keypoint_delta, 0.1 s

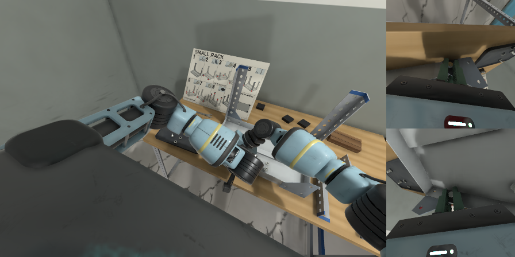R 144 551 332, -56 83 3, 75 52 -41, 12. L 127 551 304, -13 81 57, -79 -43 43, 12. Base. Head 28 49. Camera 575, 0 75 66, 100 0 0

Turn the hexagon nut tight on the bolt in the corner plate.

R499499500510507496492495505 L502504499487493506502504497 B500500500
